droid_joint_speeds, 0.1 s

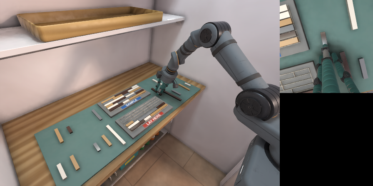R joints 20 0 53 90 8 24 -64, 695 -199 30, 31 -2 -95, 41 -90 15, 32. Torso joints 750. Camera 256 472 612, 54 -58 -61, -71 -70 4

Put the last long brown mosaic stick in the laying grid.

[0.02, 0.00, -0.05, 0.03, 0.00, 0.02, -0.02, 0.72, 0.000]
